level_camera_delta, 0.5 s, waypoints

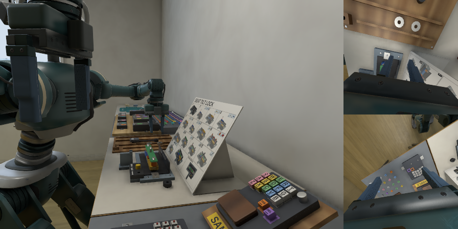R -157 34 304, 0 100 0, 9 0 100, 110. L -69 220 992, 1 100 -1, 98 -1 22, 40. Base. Camera 332, 0 15 99, 100 -1 0

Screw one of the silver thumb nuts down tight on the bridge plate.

R500500500500500500500 L508543592501500500500 B500500500
